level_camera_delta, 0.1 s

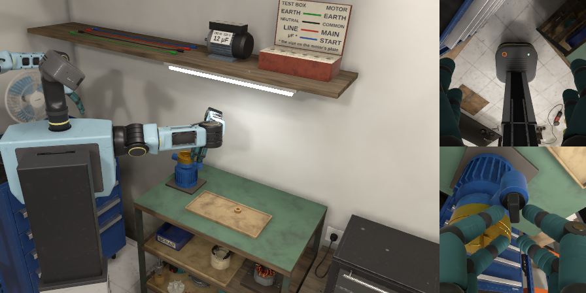R -76 858 1541, -34 94 -6, 17 -1 -99, 16, tips 18 -16 131, 19 17 131, -19 12 130, -19 -12 130. L -633 622 1480, 0 100 0, 97 0 24, 112, tips 19 66 131, 19 -66 131, -19 -66 131, -19 66 131. Base. Camera 1038, 2 46 89, 100 -4 0

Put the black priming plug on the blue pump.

R501500500500500500516t500491500i500507500m500511501r500489501 L500500500500500500500 B500500500
